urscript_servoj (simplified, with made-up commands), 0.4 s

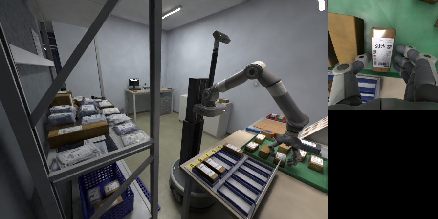R joints 9 50 19 96 -35 45 3, 634 52 892, 0 0 -100, 99 12 0, 63, tips 0 -44 176, 30 42 178, 0 42 178, -30 42 178. Torso joints 847. Base. Camera 698 -1014 1434, -76 57 -31, 59 81 3
servoj([0.1578, 0.8672, 0.3305, 1.6742, -0.6095, 0.7827, 0.0602])
rq_move(149)
set_thumb([0.000, -0.044, 0.176])
set_index([0.030, 0.042, 0.178])
set_middle([0.000, 0.042, 0.178])
set_ring([-0.030, 0.042, 0.178])
set_torso([0.847])
set_base([0.000, 0.000, 0.0000])

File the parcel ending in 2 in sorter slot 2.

servoj([0.1542, 0.8779, 0.3263, 1.6706, -0.6105, 0.7713, 0.0664])
rq_move(147)
set_thumb([0.000, -0.045, 0.176])
set_index([0.030, 0.043, 0.178])
set_middle([0.000, 0.043, 0.178])
set_ring([-0.030, 0.043, 0.178])
